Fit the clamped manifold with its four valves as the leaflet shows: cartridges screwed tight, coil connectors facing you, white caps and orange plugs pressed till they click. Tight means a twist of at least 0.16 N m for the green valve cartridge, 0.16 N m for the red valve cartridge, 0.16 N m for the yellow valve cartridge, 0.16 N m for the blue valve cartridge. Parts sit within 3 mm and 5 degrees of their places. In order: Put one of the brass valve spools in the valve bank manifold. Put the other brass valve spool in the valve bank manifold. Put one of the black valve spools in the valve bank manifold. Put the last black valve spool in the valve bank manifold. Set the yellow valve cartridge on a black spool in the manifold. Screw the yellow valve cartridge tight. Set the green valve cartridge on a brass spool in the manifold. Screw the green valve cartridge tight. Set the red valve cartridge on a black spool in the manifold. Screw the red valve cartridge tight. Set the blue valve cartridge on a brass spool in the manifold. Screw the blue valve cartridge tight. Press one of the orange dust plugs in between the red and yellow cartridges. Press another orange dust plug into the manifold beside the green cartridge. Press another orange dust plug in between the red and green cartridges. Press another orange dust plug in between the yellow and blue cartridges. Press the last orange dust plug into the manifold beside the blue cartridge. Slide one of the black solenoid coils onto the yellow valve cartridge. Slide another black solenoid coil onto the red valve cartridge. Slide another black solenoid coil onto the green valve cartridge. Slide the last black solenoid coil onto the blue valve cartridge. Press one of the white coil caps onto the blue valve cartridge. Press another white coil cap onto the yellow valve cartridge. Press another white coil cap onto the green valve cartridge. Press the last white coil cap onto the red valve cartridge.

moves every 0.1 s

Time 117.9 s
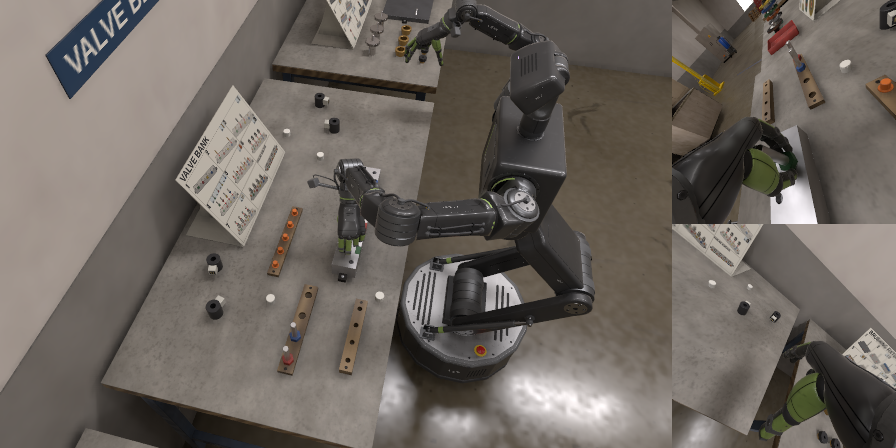C552 R577746619500600500403500524096t515488623i523606624m506606625r490540566l479539560e668732613 L506785451500600500507500600023t515473624i524435625m506435626r490460564l479461558e534709412

L499499499500553501500t501486496i499508498m500509497r500500497l501499497
L499499499500555501500t502484496r500500497e516491468
L499499499500555500500l500500498e519503460
L498499499500555500500t502483495r500500497l500500498
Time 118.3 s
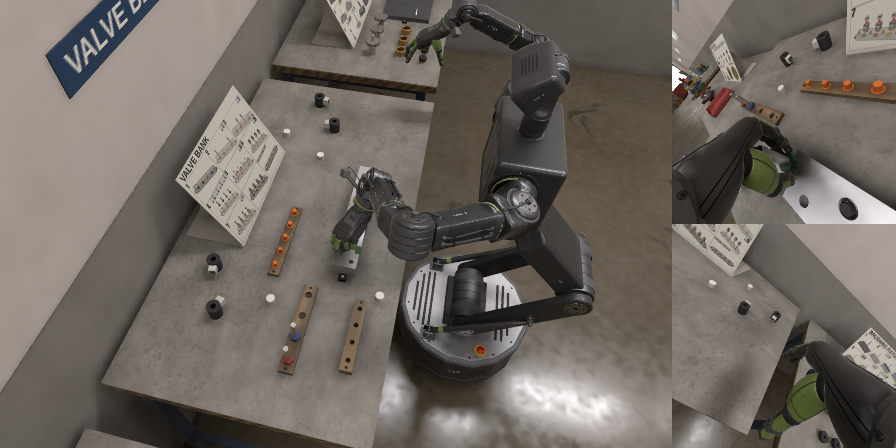C552 R578746619500600500403500524096t515488623i523606624m506606625r490540566l479539560e668732613 L507785451501600500577500563022t514473624i524437625m506436625r490460561l479460555e541706398

L498499498500554501500t502483495l500500498e529522448
L498499498499554501500
L498499498499551501500m500506497r500499498l500499498
L498499498500547500500
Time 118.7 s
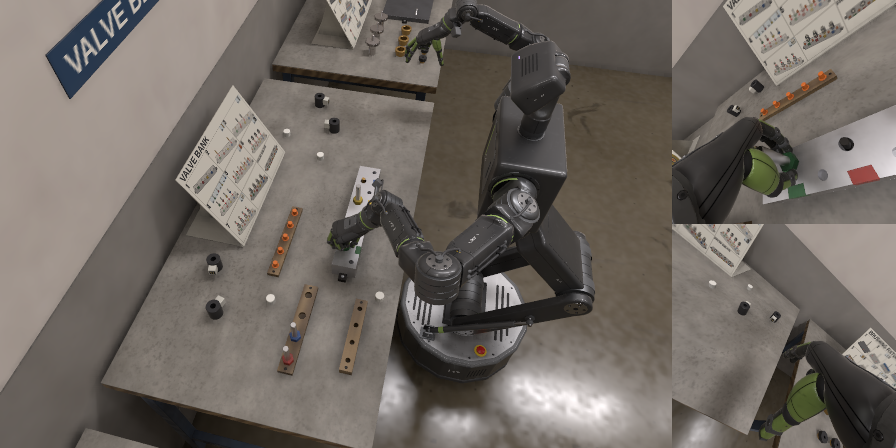C552 R578746619499600500403499524096t515488623i523606624m506606625r490540566l479539560e668732613 L507785451500600499599500488021t516473624i524437625m506437625r490460558l479460553e554714378

L498499498500542500500
L498499498500537500500t500483495r500499499l500499499e516502487
L498500498500535499500
L498500499500533499500
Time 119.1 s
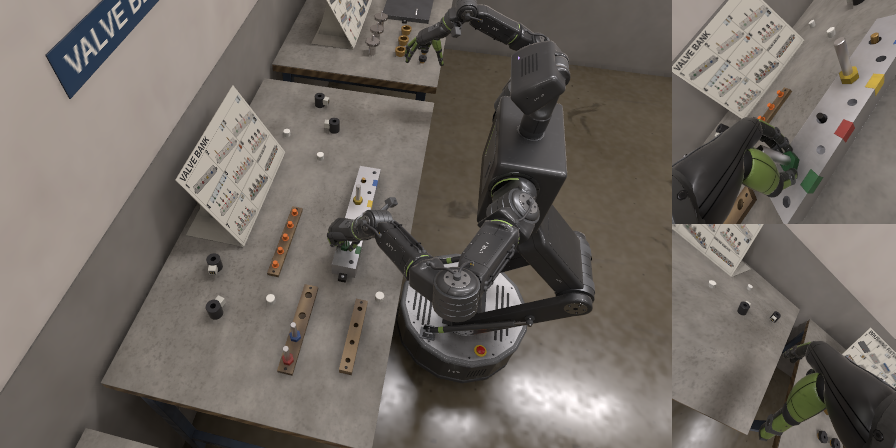C552 R578746619499600500403500524096t515488623i523606624m506606625r490540566l479539560e668732613 L507785451500600499576499435021t516472624i524436625m506437625r490458557l478458551e561716372

L499500499500532499500t499484495i499508497m500505498r499499499e501509497
L499500498501531499500
L499500498501531499500
L499499499500535499500
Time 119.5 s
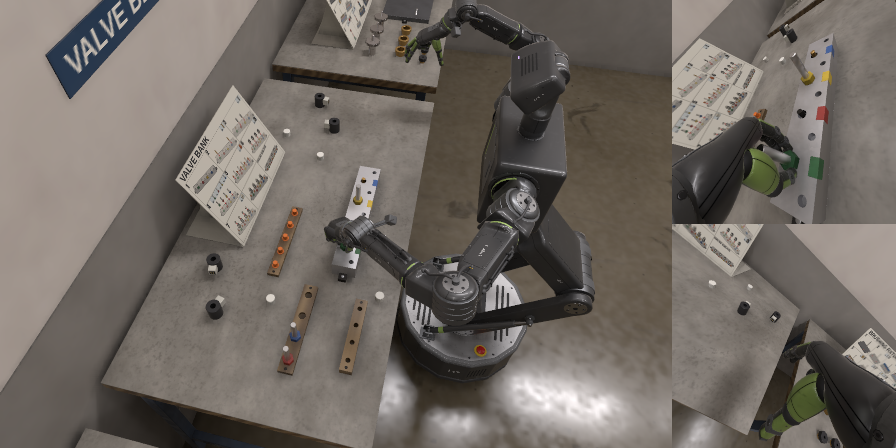C552 R577746619499600500403500524096t515488623i523606624m506606625r490540566l479539560e668732613 L506785451499600500538500407020t516471623i525435625m506437625r490458556l478458551e560719372

L500499500500539499500
L500499500500542499500t499487496i498510497
L500499500500547498500
L500499499500552498500e468501534
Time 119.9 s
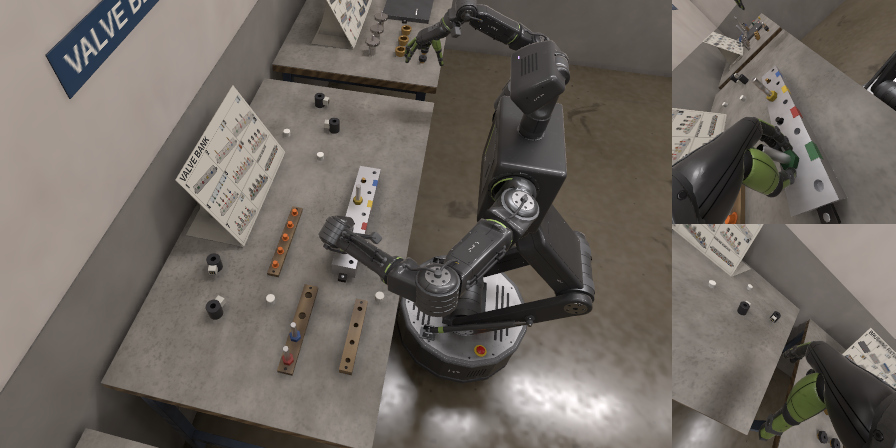C552 R577746619500600500403500524096t515488623i523606624m506606625r490540566l479539560e668732612 L506785451499600499476499403020t515470623i525435625m506436625r490458556l478458551e551722379

L501499499500555499500
L501499499499556499500
L501499499499556498500e472499545
L500499499499555499500
